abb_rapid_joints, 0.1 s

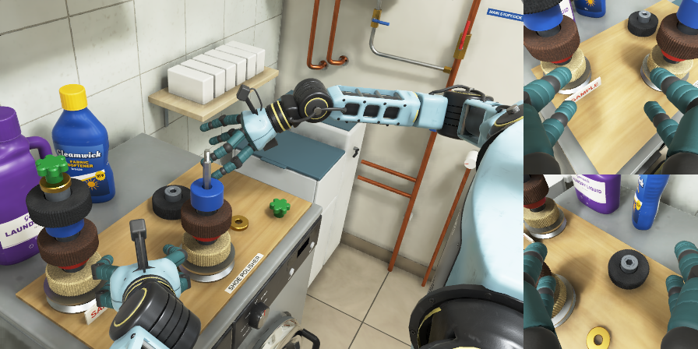R joints 44 63 -49 109 -109 35 -89, 591 -187 185, 68 53 -50, 61 -79 -1, 112, tips 19 -65 131, 19 66 131, -19 65 131, -19 -66 131. L joints 81 73 -99 132 -147 28 -40, 493 119 174, 66 -56 -50, -64 -77 0, 70, tips 19 43 131, 19 -43 131, -19 -43 131, -19 43 131. Torso joints 731. Base. Camera 130 452 678, 39 -72 -57, -85 -51 7
T_ROB_R: MoveAbsJ [44.1,63.2,-48.8,109.5,-109.1,34.8,-88.8], vmax, fine, tool0;
T_ROB_R: g_MoveTo 111.7;
T_ROB_R: Set_thumb [18.6,-65.2,130.9];
T_ROB_R: Set_index [18.6,65.6,131.2];
T_ROB_R: Set_middle [-18.6,65.3,131.0];
T_ROB_R: Set_ring [-18.6,-65.6,131.1];
T_ROB_L: MoveAbsJ [81.2,72.6,-98.8,132.4,-146.7,27.6,-39.6], vmax, fine, tool0;
T_ROB_L: g_MoveTo 69.6;
T_ROB_L: Set_thumb [18.6,42.8,131.2];
T_ROB_L: Set_index [18.6,-43.0,130.9];
T_ROB_L: Set_middle [-18.6,-43.0,131.0];
T_ROB_L: Set_ring [-18.6,42.6,131.0];
Set_torso [730.6];
Set_base [0.0,0.0,0.0];

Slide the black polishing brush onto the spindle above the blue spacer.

T_ROB_R: MoveAbsJ [44.9,52.6,-50.9,98.3,-121.1,34.1,-83.4], vmax, fine, tool0;
T_ROB_R: Set_thumb [18.6,-65.3,130.8];
T_ROB_R: Set_index [18.6,65.5,131.2];
T_ROB_R: Set_middle [-18.6,64.6,131.4];
T_ROB_R: Set_ring [-18.6,-64.9,131.5];
T_ROB_L: MoveAbsJ [81.2,72.7,-98.8,132.5,-146.8,27.5,-39.6], vmax, fine, tool0;
T_ROB_L: g_MoveTo 69.4;
T_ROB_L: Set_thumb [18.6,43.0,131.2];
T_ROB_L: Set_index [18.6,-42.7,131.5];
T_ROB_L: Set_middle [-18.6,-43.1,131.1];
T_ROB_L: Set_ring [-18.6,42.6,130.8];
